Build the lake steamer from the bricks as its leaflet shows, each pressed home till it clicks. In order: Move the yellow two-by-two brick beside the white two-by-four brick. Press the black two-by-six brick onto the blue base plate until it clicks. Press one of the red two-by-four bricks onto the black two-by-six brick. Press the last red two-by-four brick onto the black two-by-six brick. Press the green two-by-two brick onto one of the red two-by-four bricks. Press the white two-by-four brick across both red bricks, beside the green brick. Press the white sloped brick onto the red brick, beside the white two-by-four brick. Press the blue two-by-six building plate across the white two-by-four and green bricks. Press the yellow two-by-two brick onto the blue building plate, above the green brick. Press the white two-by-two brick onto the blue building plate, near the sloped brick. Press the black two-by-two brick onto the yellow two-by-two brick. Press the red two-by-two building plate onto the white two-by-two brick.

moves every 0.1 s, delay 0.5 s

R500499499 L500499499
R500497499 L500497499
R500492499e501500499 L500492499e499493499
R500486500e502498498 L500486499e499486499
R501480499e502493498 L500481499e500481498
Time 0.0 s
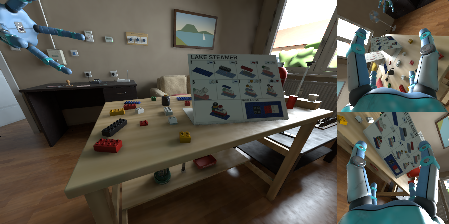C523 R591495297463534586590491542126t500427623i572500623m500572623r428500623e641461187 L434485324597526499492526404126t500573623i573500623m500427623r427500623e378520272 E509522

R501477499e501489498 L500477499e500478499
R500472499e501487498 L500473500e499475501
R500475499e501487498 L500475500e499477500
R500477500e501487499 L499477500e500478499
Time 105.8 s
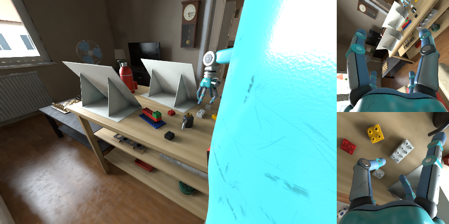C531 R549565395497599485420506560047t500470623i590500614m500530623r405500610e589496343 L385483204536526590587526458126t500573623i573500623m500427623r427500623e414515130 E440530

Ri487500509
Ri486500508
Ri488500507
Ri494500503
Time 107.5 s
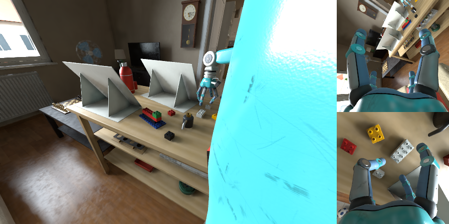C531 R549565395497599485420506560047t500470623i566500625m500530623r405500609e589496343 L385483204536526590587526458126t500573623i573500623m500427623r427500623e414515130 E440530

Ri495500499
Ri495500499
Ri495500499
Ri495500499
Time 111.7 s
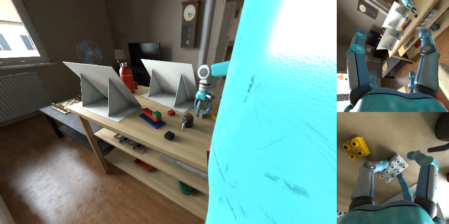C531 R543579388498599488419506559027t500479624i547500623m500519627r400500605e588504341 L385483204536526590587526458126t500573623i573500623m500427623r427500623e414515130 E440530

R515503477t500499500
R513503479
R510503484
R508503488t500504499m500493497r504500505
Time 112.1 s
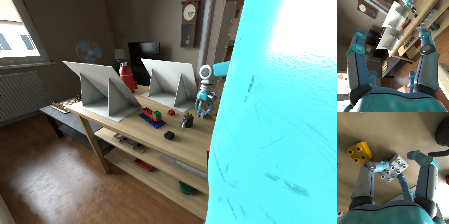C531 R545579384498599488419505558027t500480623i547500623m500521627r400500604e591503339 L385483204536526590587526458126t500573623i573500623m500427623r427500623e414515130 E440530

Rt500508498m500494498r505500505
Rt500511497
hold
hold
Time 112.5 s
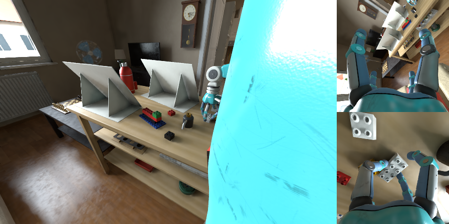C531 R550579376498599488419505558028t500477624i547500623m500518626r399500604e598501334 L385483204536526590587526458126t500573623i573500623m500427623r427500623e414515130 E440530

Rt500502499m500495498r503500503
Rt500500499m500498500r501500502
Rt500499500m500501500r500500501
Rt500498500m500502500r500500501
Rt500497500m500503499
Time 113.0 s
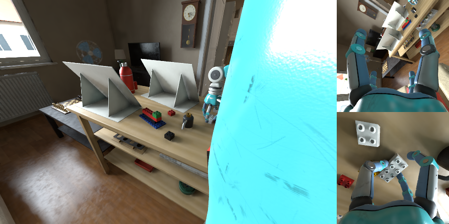C531 R552579374498599487419505558027t500478624i547500623m500519627r398500603e600500332 L385483204536526590587526458126t500573623i573500623m500427623r427500623e414515130 E440530

Rt500495500m500504499
Rt500498500i522500499m500503498r504500504
Rt500492499i536500494m500509497r504500505
Rt500490499i533500494m500511498r506500506
Rt500493499i524500492m500509498r507500508
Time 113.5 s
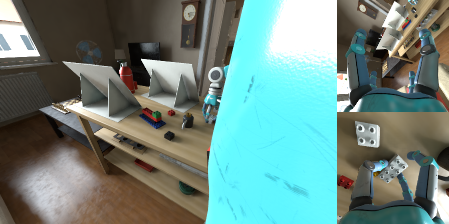C531 R552579374498599487419505558030t500477624i547500623m500521627r397500601e600500332 L385483204536526590587526458126t500573623i573500623m500427623r427500623e414515130 E440530

Rt500499500i519500490
R501501498i512500492r509500508
Rt500502500i509500493r510500509
Ri504500496r511500510
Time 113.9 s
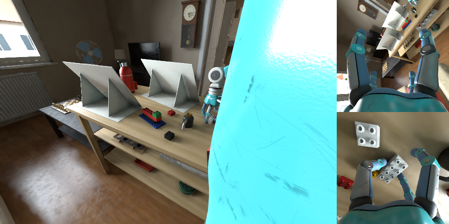C531 R552579374498599487419506558041t500471624i570500622m500526624r397500601e600500332 L385483204536526590587526458126t500573623i573500623m500427623r427500623e414515130 E440530

Rr512500511
Ri505500496r512500511
Rr513500511
Rr515500513
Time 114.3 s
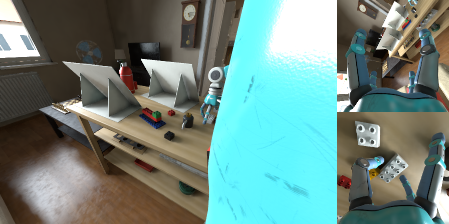C531 R552579374498599487419506558052t500467623i592500613m500532623r397500601e600500332 L385483204536526590587526458126t500573623i573500623m500427623r427500623e414515130 E440530

Rt500504500m500497500r513500511
Rt500512500m500489500r507500507
Rt500512500m500489500r506500506
Rt500512500m500488500
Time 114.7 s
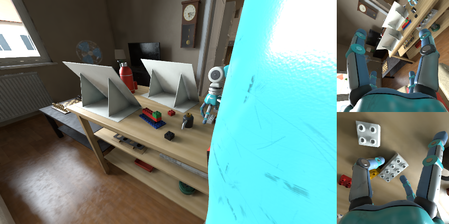C531 R552579374498599488419506558052t500467623i593500612m500533623r398500603e600500332 L385483204536526590587526458126t500573623i573500623m500427623r427500623e414515130 E440530

Rt500506500m500490500r506500506
Rt500505500m500495500
Rt500509495i499500501m500487494
Rt500519489i497500503m500474484
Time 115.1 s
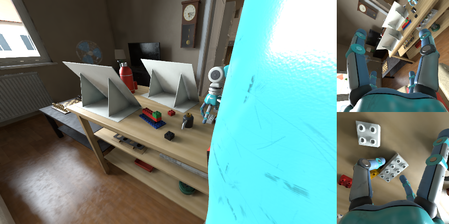C531 R552579374498599488419506558046t500471623i596500609m500530623r398500603e600500332 L385483204536526590587526458126t500573623i573500623m500427623r427500623e414515130 E440530

Rt500522486i494500505m500469480
Ri493500505m500470481
Rt500524485i494500505m500467477
Rt500524485i495500504m500465476
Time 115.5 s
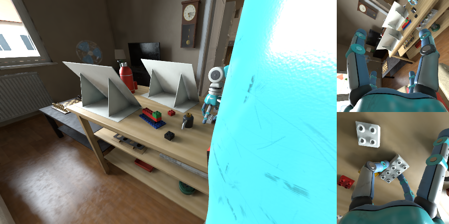C531 R552579374498599487419506558028t500480624i596500609m500522624r397500602e600500332 L385483204536526590587526458126t500573623i573500623m500427623r427500623e414515130 E440530

Rt500525484i494500504m500465475
R501500498i495500503
R501491498i498500502
R500480499t500524485i497500502
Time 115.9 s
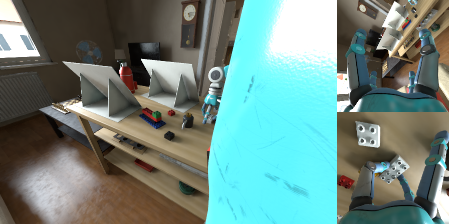C531 R552579374498599487419506558025t500482622i590500614m500521623r397500602e600500332 L385483204536526590587526458126t500573623i573500623m500427623r427500623e414515130 E440530

R499465500498500501500t500523486i496500502m500467478r505500505
R496455500499498501500t500517491i496500502m500474485r505500504
R488453500500490501500t500511495m500482491r505500504
R477457501500482500500i497500501r505500504
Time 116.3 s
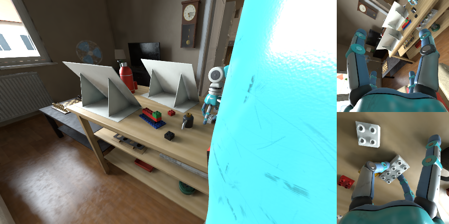C531 R552579374498599487419506558025t500482622i584500618m500521623r398500603e601499332 L385483204536526590587526458126t500573623i573500623m500427623r427500623e414515130 E440530

R465468502500478500500r505500504
R455480503500477500500t500512494i497500501r505500504
R451491502500477500500i497500501r505500504
R450496503501477501500r506500504
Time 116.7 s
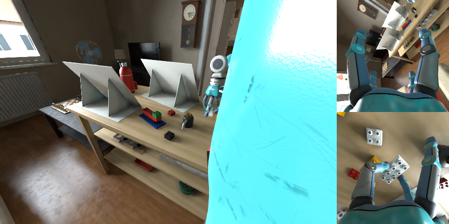C531 R551566374497599486418506557025t500482623i581500620m500521623r404500609e603492333 L385483204536526590587526458126t500573623i573500623m500427623r427500623e414515130 E440530

R450499503501478501500
R449499503500478501500r506500504
R448499502500477501500r506500503
R448499502501477501500r506500503
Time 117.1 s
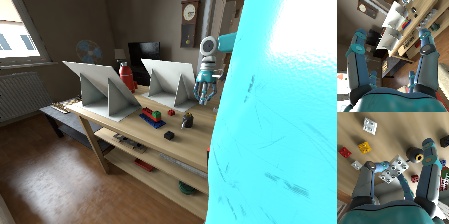C531 R537552374501599486405506530026t500481623i578500621m500521623r410500614e595486342 L385483204536526590587526458126t500573623i573500623m500427623r427500623e414515130 E440530

R448499502501478501500
R449499502501478501500r504500502
R449501503500477501500
R451505503500477502500
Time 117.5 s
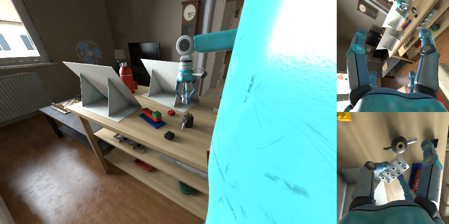C531 R515551375506599488400505495026t500481623i576500622m500521623r416500618e578490352 L385483204536526590587526458126t500573623i573500623m500427623r427500623e414515130 E440530

R460515502501479502500
R471524501501482501500r501500500
R485525500500489501500
R495521500500496501500
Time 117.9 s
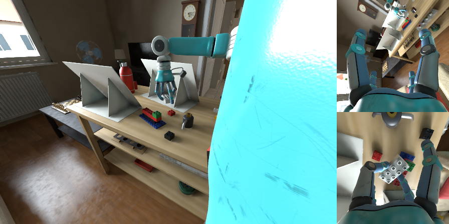C531 R492551376509599491408504461026t500481623i576500622m500521623r422500621e556498357 L385483204536526590587526458126t500573623i573500623m500427623r427500623e414515130 E440530

R501512500
hold
hold
hold
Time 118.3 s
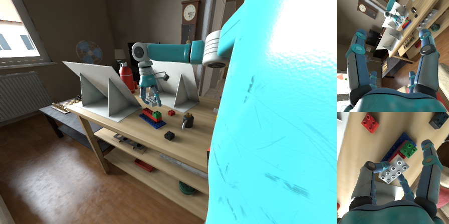C531 R474558377510599494425503434026t500481623i575500622m500521623r424500622e538503356 L385483204536526590587526458126t500573623i573500623m500427623r427500623e414515130 E440530

R503501495501499500500
R506503491
R506502492
R504502496
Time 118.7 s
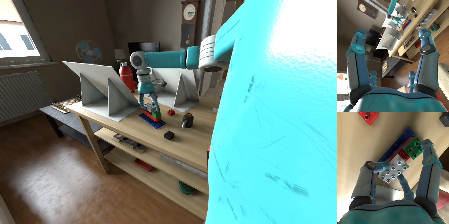C531 R473564377509599494427503431026t500481623i576500622m500521623r425500622e536505355 L385483204536526590587526458126t500573623i573500623m500427623r427500623e414515130 E440530

R502502498
R501502499
hold
R500500500
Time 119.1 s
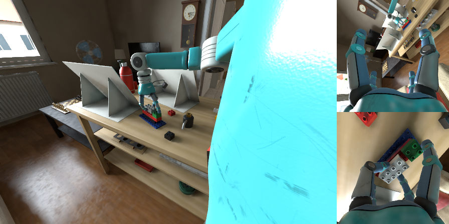C531 R474565375509599495428503431026t500481623i576500622m500521623r425500622e539506355 L385483204536526590587526458126t500573623i573500623m500427623r427500623e414515130 E440530

hold
hold
hold
R499500499
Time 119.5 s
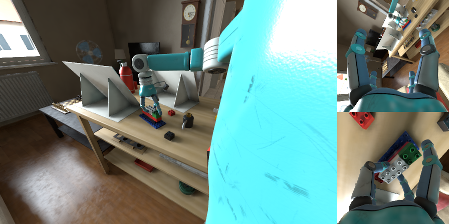C531 R475566374509599495428503431026t500481623i576500622m500521623r425500622e539506354 L385483204536526590587526458126t500573623i573500623m500427623r427500623e414515130 E440530

hold
R501500499t500514494m500480490
R502500500t500517492m500476487
R503500500t500520490m500472484
R502500501t500522488m500469481
R500500501500500499500t500523486m500467478
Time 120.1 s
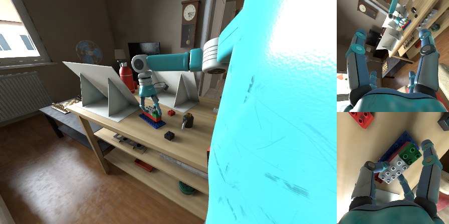C531 R474567374509599495428503431026t500481623i576500622m500521623r425500622e539507354 L385483204536526590587526458126t500573623i573500623m500427623r427500623e414515130 E440530

R500503500t500525484m500465475
R500507499
R501512499t500524485m500466476
R501517499t500525484m500465475
R501517499t500527483m500465476
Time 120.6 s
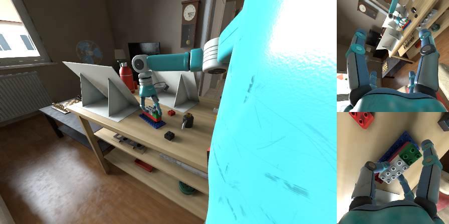C531 R475567374509599495428503431025t500482623i576500622m500521623r425500622e539507354 L385483204536526590587526458126t500573623i573500623m500427623r427500623e414515130 E440530

R502511500m500466477
R502504500
R502498500
R502498500
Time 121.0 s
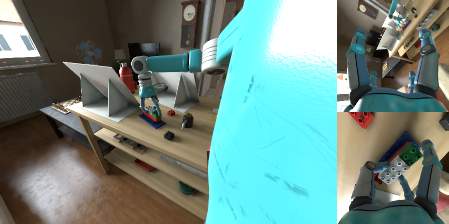C531 R474569375509599496428504431024t500481623i576500622m500519621r425500622e538508354 L385483203536526590587527458126t500573623i573500623m500427623r427500623e414515130 E440530

hold
Rt500525484m500468480
Rt500520489i499500501m500475487r501500501
Rt500513494i498500501m500484493r502500501
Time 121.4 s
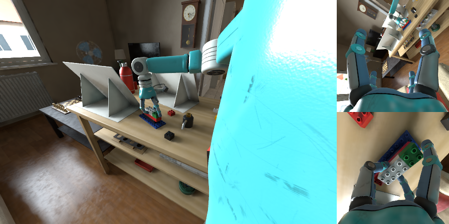C531 R474569374510599495428504431024t500481623i576500622m500519621r425500622e538507354 L385483204536526590587526458126t500573623i573500623m500427623r427500623e414515130 E440530

Rt500505498i499500500m500494498r501500500
R500499500t500499500i500500499m500500499r500500499
Rt500498500i501500499m500501500r499500499
Rt500497500m500502500
Rt500497499i501500500m500503500r499500500
Rt500491499i511500495m500510501r489500495
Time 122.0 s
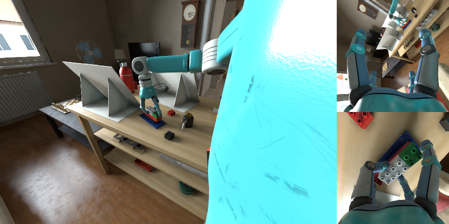C531 R475568374510599495428504431027t500480623i574500622m500520622r426500622e538507354 L385483204536526590587526458126t500573623i573500623m500427623r427500623e414515130 E440530

Ri512500494m500510501r488500494
Rt500494500i515500491m500506501r485500491
Ri511500493r489500493
Ri509500494r491500494
Ri506500495r494500495
Rr496500497
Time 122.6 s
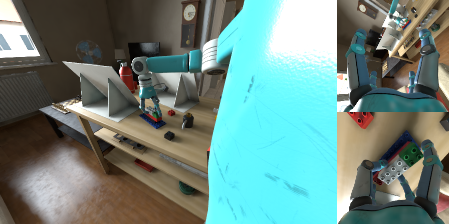C531 R475569374510599495428504431035t500475623i577500621m500524622r423500621e538507354 L385483204536526590587526458126t500573623i573500623m500427623r427500623e414515130 E440530

Ri502500498
Ri502500498r497500497
R501496499500500501500i502500498
R502486497500502503500i502500498
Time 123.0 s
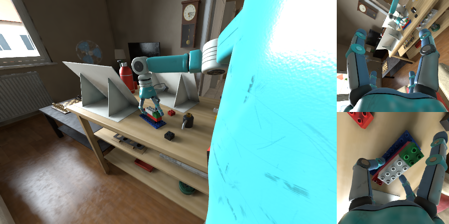C531 R474569374510599495428504431047t500469623i593500612m500530623r407500612e538507354 L385483204536526590587526458126t500573623i573500623m500427623r427500623e414515130 E440530

R503476492499504505500r497500497
R509478476499509506500i504500496
R515484460500515505500
R523491454501518503500
